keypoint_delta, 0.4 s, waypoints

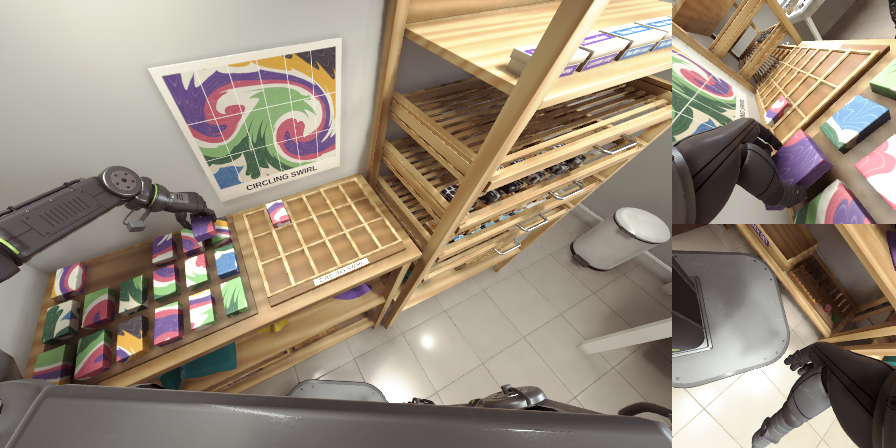R 219 975 -54, 32 80 -51, -43 60 68, 81, tips 13 -10 103, 18 89 104, 3 90 105, -11 90 102, -24 88 86. L -361 538 403, -3 100 6, -90 -1 -43, 31, tips 13 -9 105, 12 -67 105, 5 -37 53, -8 -34 48, -18 -35 43. Base. Camera 1488, 0 80 60, 100 0 0

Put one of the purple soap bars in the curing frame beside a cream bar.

R500500500t500500500i500500500r500500500l500500500 L619519553513499507486499494t501484498i502516498m500500500r500499499l501501500 B500500500
